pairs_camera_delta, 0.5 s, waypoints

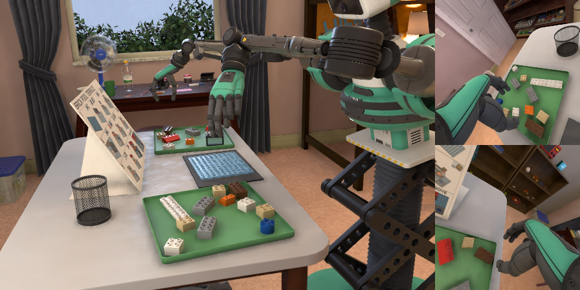R -210 -190 1630, 5 95 30, -99 2 13, 47, tips 15 15 124, 24 77 126, 6 78 125, -10 40 66, -21 39 60. L 11 -44 993, 4 95 30, 33 -29 90, 60, tips 15 -12 124, 24 -86 126, 6 -86 125, -10 -40 64, -22 -39 58. Base. Camera 459, -4 -95 -30

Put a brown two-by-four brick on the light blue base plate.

R: position x=+2 y=+63 z=+22 rotation rx=+0.3 ry=-0.2 rz=+0.3 grip=-4 thumb thumb_x=+0 thumb_y=+2 thumb_z=+0 index index_x=+0 index_y=-1 index_z=-1 middle middle_x=+0 middle_y=-1 middle_z=-1 ring ring_x=+0 ring_y=+0 ring_z=+0 little little_x=+0 little_y=+0 little_z=+0 | L: position x=+38 y=+122 z=+63 rotation rx=-1.5 ry=-35.3 rz=-11.0 grip=+11 thumb thumb_x=+0 thumb_y=+8 thumb_z=+0 index index_x=+0 index_y=-3 index_z=+0 middle middle_x=+0 middle_y=-3 middle_z=+1 ring ring_x=+0 ring_y=+0 ring_z=+1 little little_x=+0 little_y=+0 little_z=+1 | base forward=+0 left=+0 turn_left=+0.0
